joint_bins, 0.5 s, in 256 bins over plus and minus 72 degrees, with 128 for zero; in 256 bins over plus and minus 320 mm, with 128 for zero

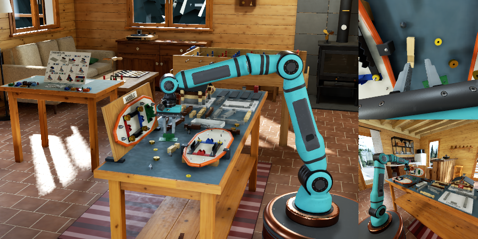R joints 4 13 91 0 77 103, 781 -56 99, -1 0 -100, 95 -30 0, 29. Base. Camera 965 1904 735, -11 -95 -28, -99 12 0

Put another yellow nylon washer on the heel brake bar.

128 136 124 128 124 133 67 128 128 128
